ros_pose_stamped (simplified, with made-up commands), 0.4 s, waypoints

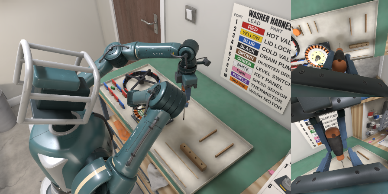R 491 -41 221, 88 -40 -24, -41 -91 0, 52. L 501 -44 249, -1 0 -100, -41 -91 1, 33. Base. Camera 19 -561 878, 36 65 -67, 83 -55 -7
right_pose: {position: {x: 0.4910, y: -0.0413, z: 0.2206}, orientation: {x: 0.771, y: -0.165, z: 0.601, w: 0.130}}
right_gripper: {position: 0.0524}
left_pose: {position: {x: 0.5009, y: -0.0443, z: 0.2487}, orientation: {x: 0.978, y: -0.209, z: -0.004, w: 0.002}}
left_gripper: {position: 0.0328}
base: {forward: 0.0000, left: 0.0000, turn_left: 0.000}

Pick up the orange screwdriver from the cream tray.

right_pose: {position: {x: 0.4776, y: -0.0363, z: 0.2241}, orientation: {x: 0.771, y: -0.166, z: 0.601, w: 0.130}}
right_gripper: {position: 0.0523}
left_pose: {position: {x: 0.5006, y: -0.0445, z: 0.2490}, orientation: {x: 0.978, y: -0.210, z: -0.004, w: 0.002}}
left_gripper: {position: 0.0000}
base: {forward: 0.0001, left: -0.0001, turn_left: 0.000}
